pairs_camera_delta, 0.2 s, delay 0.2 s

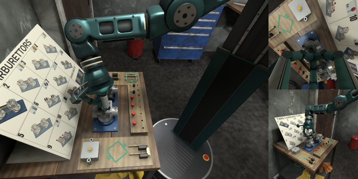R -122 52 519, -8 69 72, -57 -62 53, 1, tips 0 -9 135, 8 5 136, -8 4 136. Base. Camera 520, 8 -69 -72

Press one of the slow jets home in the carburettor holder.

position x=+0 y=+1 z=+1 rotation rx=-0.1 ry=+0.0 rz=+0.0 grip=+4 thumb thumb_x=+0 thumb_y=-2 thumb_z=+0 index index_x=+2 index_y=+1 index_z=+0 middle middle_x=-2 middle_y=+1 middle_z=+0 | base forward=+0 left=+0 turn_left=+0.0
